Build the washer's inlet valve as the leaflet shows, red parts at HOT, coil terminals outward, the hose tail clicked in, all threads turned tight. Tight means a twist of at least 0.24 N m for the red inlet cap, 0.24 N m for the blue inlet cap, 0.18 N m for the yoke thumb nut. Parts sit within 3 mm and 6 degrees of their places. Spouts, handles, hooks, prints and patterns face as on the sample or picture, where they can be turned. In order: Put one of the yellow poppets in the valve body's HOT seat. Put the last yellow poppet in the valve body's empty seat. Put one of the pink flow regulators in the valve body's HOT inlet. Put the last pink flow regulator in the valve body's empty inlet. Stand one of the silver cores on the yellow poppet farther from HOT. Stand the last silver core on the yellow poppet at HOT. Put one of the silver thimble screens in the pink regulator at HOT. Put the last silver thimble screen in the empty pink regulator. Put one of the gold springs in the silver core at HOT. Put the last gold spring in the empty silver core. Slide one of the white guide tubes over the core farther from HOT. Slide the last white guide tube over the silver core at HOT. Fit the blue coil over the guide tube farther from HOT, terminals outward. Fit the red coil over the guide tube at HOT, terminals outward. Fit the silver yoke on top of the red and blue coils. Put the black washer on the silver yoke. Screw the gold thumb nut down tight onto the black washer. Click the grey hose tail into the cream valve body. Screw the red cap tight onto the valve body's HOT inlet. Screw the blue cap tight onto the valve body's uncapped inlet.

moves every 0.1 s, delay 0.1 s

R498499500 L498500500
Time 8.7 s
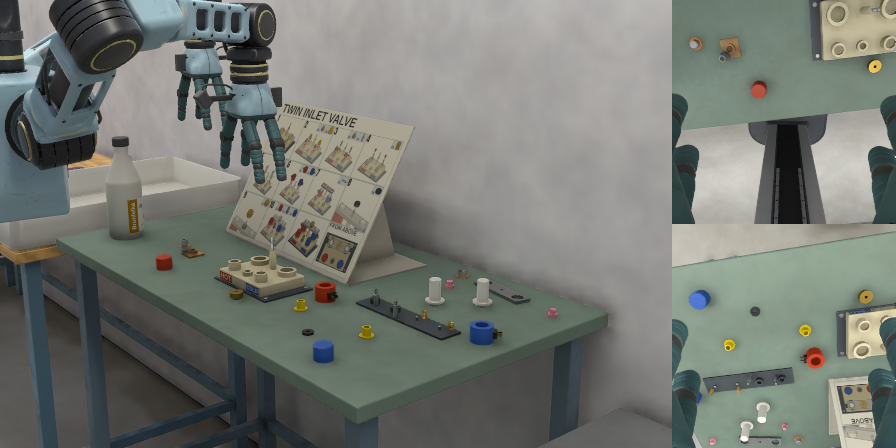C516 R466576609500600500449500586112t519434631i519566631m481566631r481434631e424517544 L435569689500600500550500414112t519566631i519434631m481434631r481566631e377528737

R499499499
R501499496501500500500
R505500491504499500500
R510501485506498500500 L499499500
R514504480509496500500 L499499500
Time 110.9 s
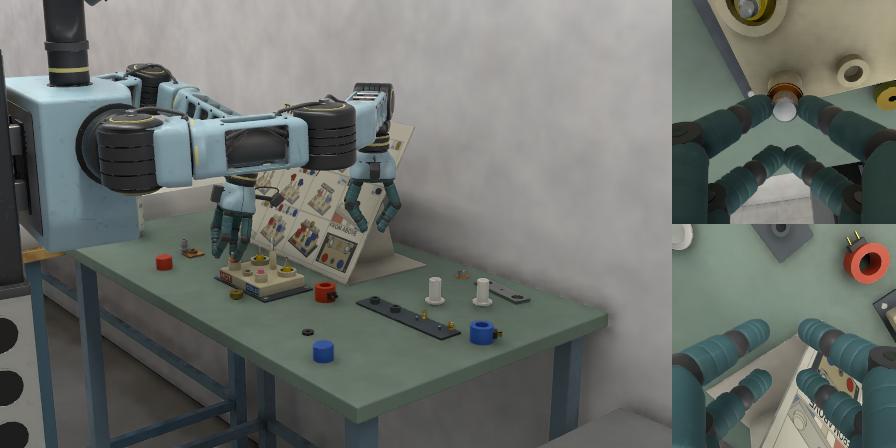C516 R516612656500600500400500499016t519484631i519516631m481516631r481484631e494559582 L447630668478597492535500406014t519515631i519485631m481493630r481507630e402559721

L499492499t500507500i500493500m500489500r500511500
L500485499t500503501i500496500
L500480499m500492501r500508501
L499480499t500499500
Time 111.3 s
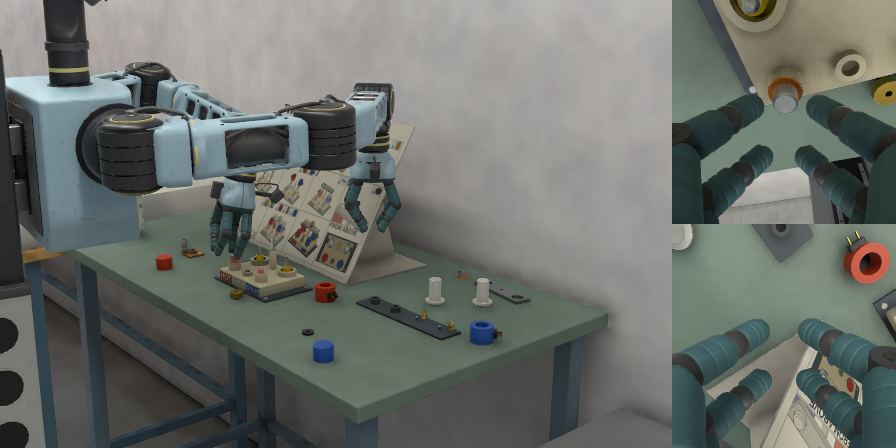C516 R516612656500600500400500499016t519484631i519516631m481516631r481484631e494559582 L447628668478597492535500406025t519521631i519480631m481485630r481515630e402558722

L499484499
L499490499
Lm500499500
hold
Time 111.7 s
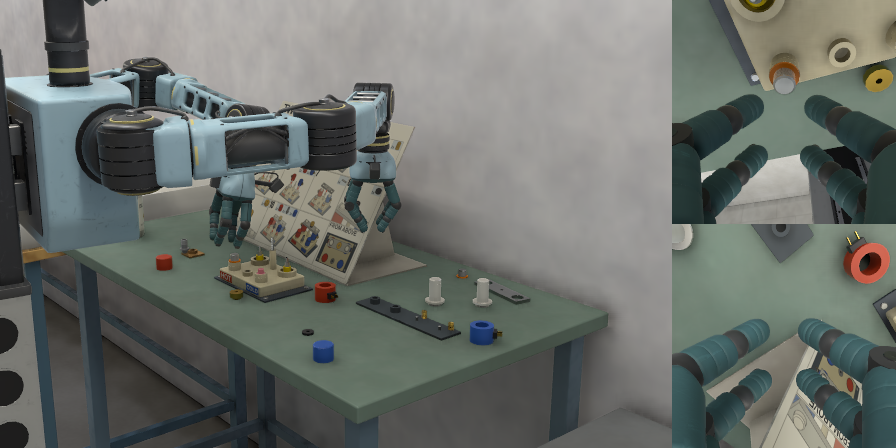C516 R516612656500600500400500499016t519484631i519516631m481516631r481484631e494559582 L447622668478597492535500406024t519520631i519480631m481481631r481519631e401556722

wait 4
L499500500
hold
hold
L499495500501500498500
L499490501501500496500
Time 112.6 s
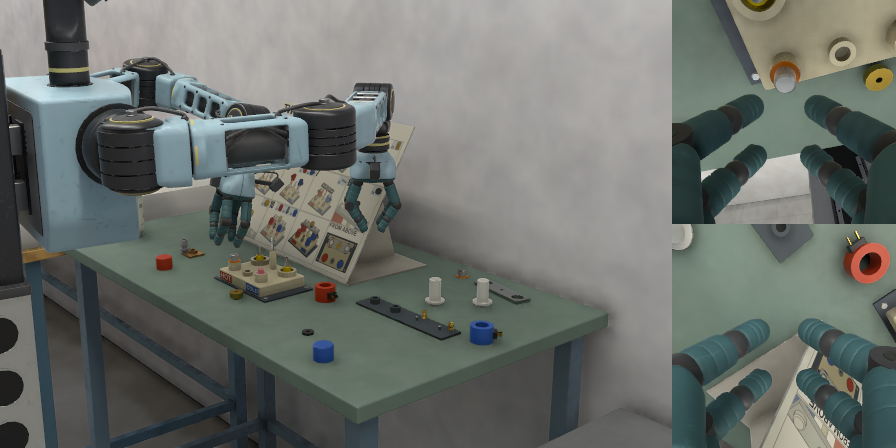C516 R516612656500600500400500499016t519484631i519516631m481516631r481484631e494559582 L447622668478597492535500406024t519520631i519480631m481481631r481519631e401556722

L499483504503500492500
L500479507504500489500
L500479509505500487500
L501480510505500487500
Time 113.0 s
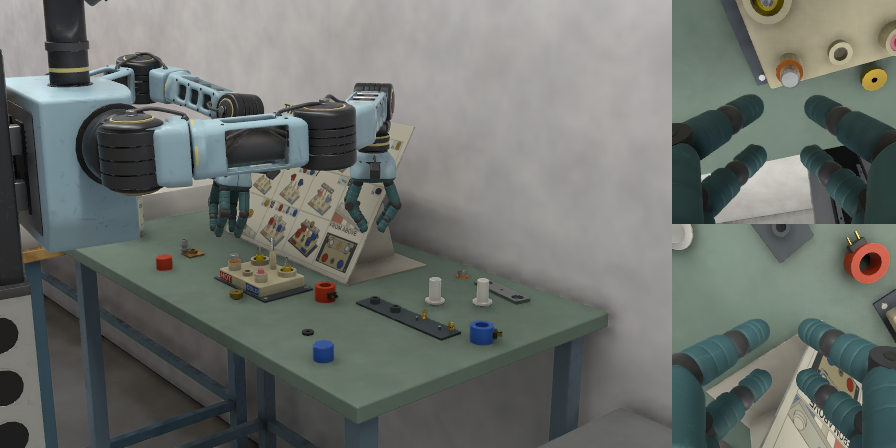C516 R516612656500600500400500499016t519484631i519516631m481516631r481484631e494559582 L447617670487599495535500406024t519520631i519480631m481481631r481519631e398554723

L501485508505500489500
L501490506504500492500
L500494503
hold
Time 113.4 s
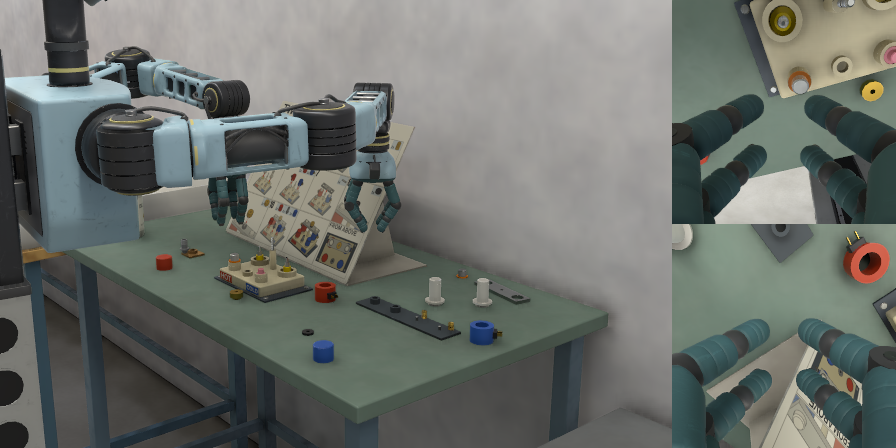C516 R516612656500600500400500499016t519484631i519516631m481516631r481484631e494559582 L448613673499600500535500406024t519520631i519480631m481481631r481519631e393551725

hold
L499499500500500499500
hold
hold
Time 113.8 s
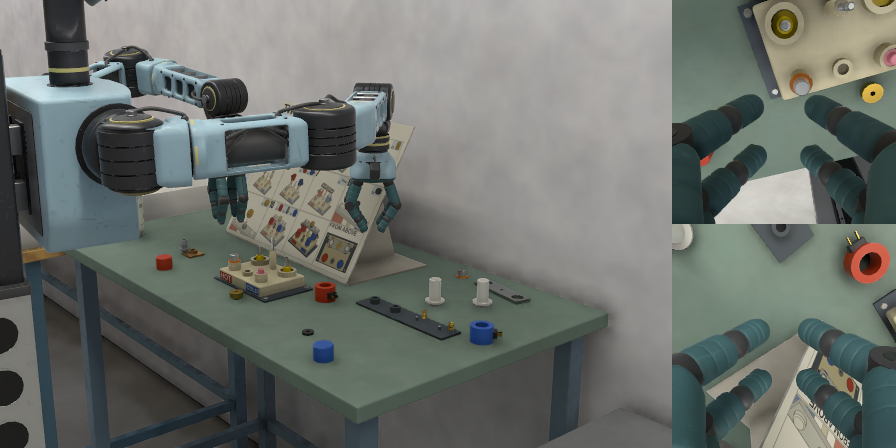C516 R516612656500600500400500499016t519484631i519516631m481516631r481484631e494559582 L448612673500600500535500406024t519520631i519480631m481481631r481519631e392551725

hold
B501500500
L500500499 B507500500
B517500500
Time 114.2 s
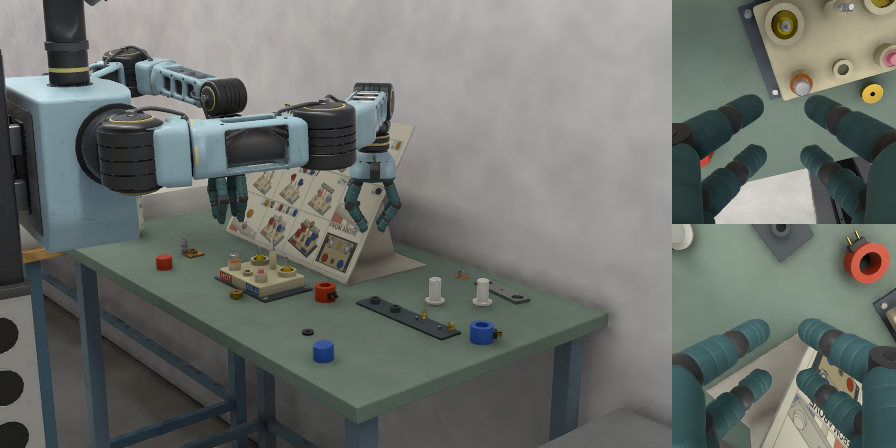C516 R516612656500600500400500499016t519484631i519516631m481516631r481484631e494559582 L448612673500600500535500406024t519520631i519480631m481481631r481519631e392551725

B529500500
B539501500
B546501501
B548501501
